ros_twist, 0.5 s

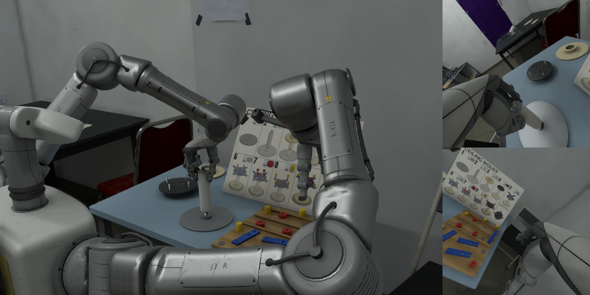R 501 -375 237, 0 0 -100, 100 0 0, 104, tips 9 -10 133, 25 112 135, 7 113 135, -11 113 131. L 557 31 140, 1 0 -100, 22 -97 0, 25, tips 15 -29 134, 27 -71 136, 6 -68 135, -11 -47 60. Base. Camera -252 -830 611, 68 66 -31, 68 -73 -5

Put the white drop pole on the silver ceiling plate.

right_twist: {linear: {x: 0.000, y: 0.000, z: 0.000}, angular: {x: 0.00, y: 0.00, z: 0.00}}
right_gripper: {position: 0.104}
right_thumb: {thumb_x: 0.000, thumb_y: 0.000, thumb_z: 0.000}
right_index: {index_x: 0.000, index_y: 0.000, index_z: 0.000}
right_middle: {middle_x: 0.000, middle_y: 0.000, middle_z: 0.000}
right_ring: {ring_x: 0.000, ring_y: 0.000, ring_z: 0.000}
left_twist: {linear: {x: 0.000, y: 0.000, z: -0.022}, angular: {x: 0.00, y: 0.00, z: 0.00}}
left_gripper: {position: 0.010}
left_thumb: {thumb_x: 0.000, thumb_y: 0.000, thumb_z: 0.002}
left_index: {index_x: -0.002, index_y: 0.001, index_z: 0.000}
left_middle: {middle_x: 0.000, middle_y: 0.000, middle_z: 0.000}
left_ring: {ring_x: 0.000, ring_y: 0.000, ring_z: 0.000}
cmd_vel: {linear: {x: 0.000, y: 0.000}, angular: {z: 0.000}}
